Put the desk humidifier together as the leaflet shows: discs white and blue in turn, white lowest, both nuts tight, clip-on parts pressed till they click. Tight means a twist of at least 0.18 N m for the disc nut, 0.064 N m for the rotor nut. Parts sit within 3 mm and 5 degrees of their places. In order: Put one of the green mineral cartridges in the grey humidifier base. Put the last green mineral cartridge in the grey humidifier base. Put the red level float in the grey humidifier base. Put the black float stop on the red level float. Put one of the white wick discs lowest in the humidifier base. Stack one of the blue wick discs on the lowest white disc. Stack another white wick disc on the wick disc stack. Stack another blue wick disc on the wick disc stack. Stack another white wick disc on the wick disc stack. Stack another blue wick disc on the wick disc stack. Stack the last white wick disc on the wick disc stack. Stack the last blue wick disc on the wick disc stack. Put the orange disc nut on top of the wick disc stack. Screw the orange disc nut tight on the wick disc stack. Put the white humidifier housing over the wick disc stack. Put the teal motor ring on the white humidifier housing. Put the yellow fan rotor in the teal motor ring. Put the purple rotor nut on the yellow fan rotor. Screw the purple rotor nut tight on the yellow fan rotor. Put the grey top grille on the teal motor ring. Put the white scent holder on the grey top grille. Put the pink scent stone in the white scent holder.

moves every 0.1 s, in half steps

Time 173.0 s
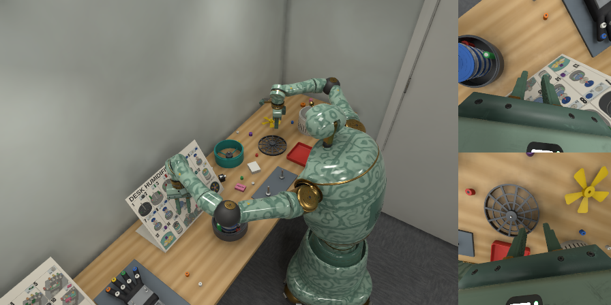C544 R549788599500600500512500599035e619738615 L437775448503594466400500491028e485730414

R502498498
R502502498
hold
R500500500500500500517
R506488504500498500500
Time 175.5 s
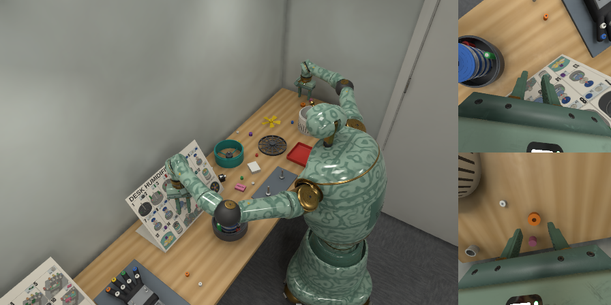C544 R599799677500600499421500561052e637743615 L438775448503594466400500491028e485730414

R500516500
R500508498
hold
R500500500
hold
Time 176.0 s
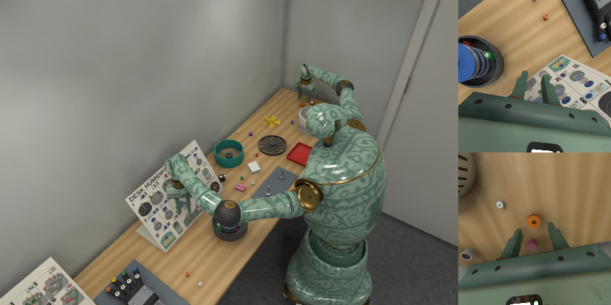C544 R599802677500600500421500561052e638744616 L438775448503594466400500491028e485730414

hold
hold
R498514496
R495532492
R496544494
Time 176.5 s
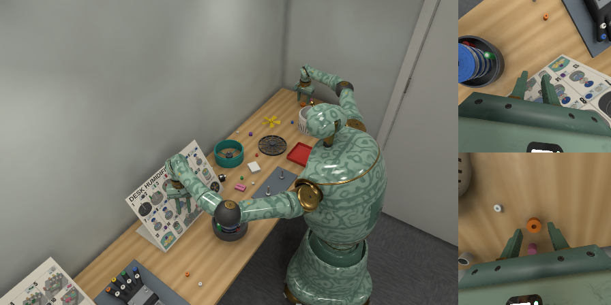C544 R598807676500600500421500561052e638745616 L438775448503594466400500491028e485730414

R498542498
R500528500
R502512500
hold
hold
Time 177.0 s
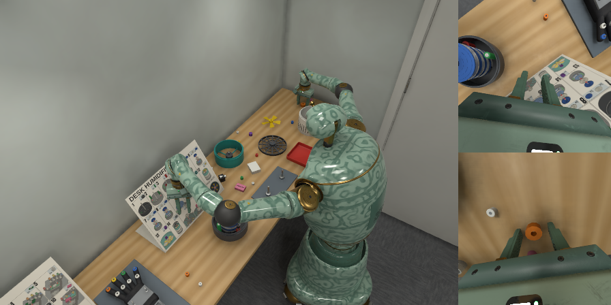C544 R598812676500600500421500561052e638748616 L438775448503594466400500491028e485730414

R500498498500500500460
R500498498500500500460
R502500500500500500460
R502500500502500500490
R500500500502500500490
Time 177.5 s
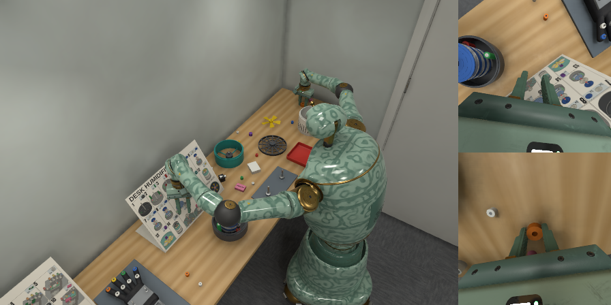C544 R598812676500600501421500561029e638748616 L438775448503594466400500491028e485730414

R500498500500500500490
hold
hold
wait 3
R502482498
R500462496
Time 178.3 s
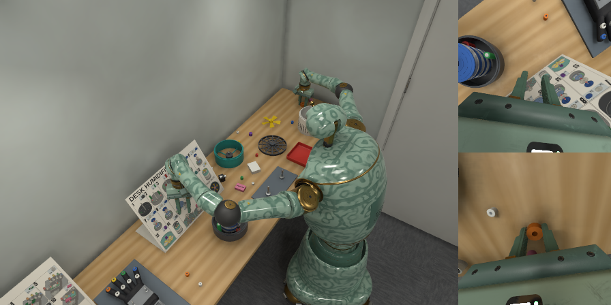C544 R598811676500600500421500561029e638747616 L438775448503594466400500491028e485730414

R497434488
R492414479
R485404455
R477406434
R470416416498502500500
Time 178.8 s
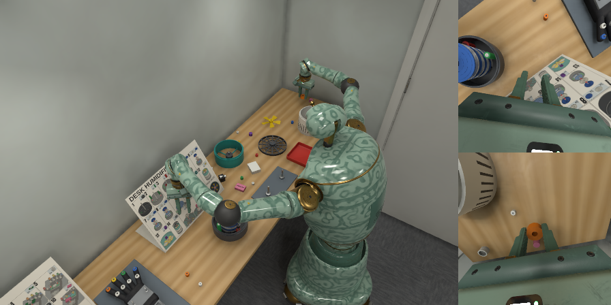C544 R595789667500600501421499561029e645739614 L438775448503594466400500491028e485730414

R465428404
R462440395e523478488
R459452389
R457462383
R457472383496500502500
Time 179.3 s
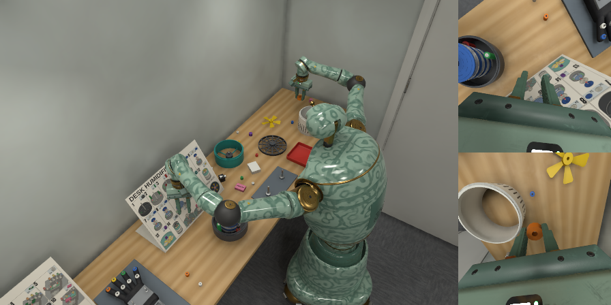C544 R585774639501600501421500561029e650734611 L438775448503594466400500491028e485730414

R457482381
R455488377
R455498377
R455508379
R457524381e456492507
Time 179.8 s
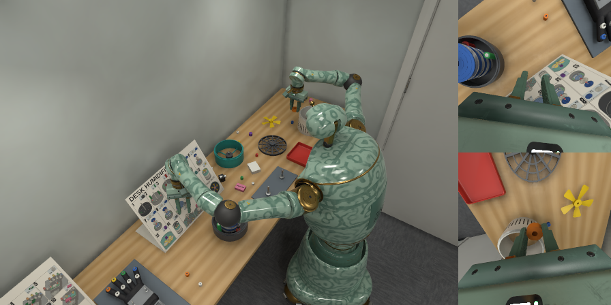C544 R573772608500600501421500561029e644732612 L438775448503594466400500491028e485730414

R459538387498498502500e448498508
R467552406e448508508
R474560428e459516509
R485554457
R494540480
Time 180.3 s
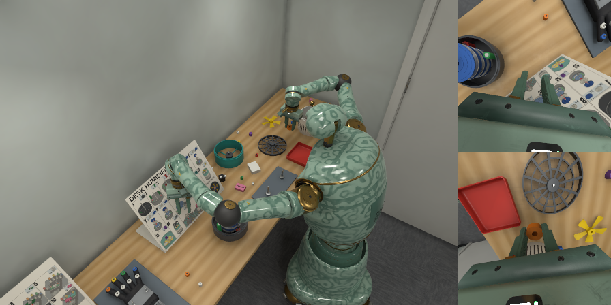C544 R566785586500600501421500561029e632734614 L437775448503594466400500491028e485730414

R500522494
R502508498
hold
hold
hold
B500506500
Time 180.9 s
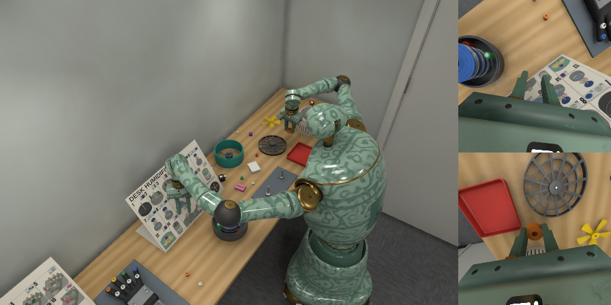C544 R565788586500600500421500561029e632735615 L438775448503594466400500491028e485730414

B500517500
B501528499
B501538499
B501547500
B501554500
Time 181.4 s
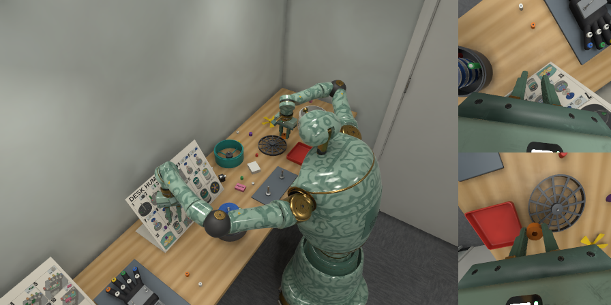C544 R555788573500600500421500561029e621735602 L427775436503594466400500491028e475730401

B501557499
B501560499
B501558499
B501556499
B500549500
